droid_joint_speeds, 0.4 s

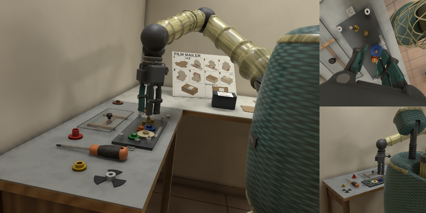R joints 136 53 55 136 -68 -75 31, 497 -185 85, 0 0 -100, -66 75 0, 38. Torso joints 451. Base. Camera 405 589 293, 7 -97 -25, -99 -9 9

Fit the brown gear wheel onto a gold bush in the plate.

[0.05, 0.29, -0.12, -0.25, -0.08, -0.23, -0.30, 0.66, -0.002, 0.000, 0.000, 0.000]
